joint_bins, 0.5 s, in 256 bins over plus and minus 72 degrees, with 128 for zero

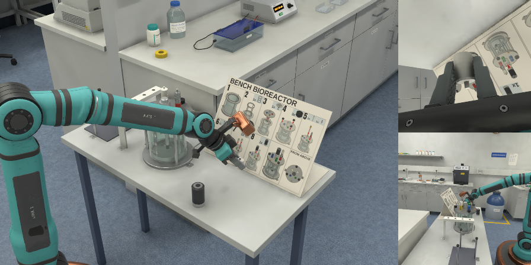R joints 2 -1 118 -24 27 35, 736 -63 92, 60 -20 -78, 32 95 0, 23. Camera -20 -1125 1072, 41 73 -55, 86 -51 -3

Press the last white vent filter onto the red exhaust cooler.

117 119 121 147 139 101 1
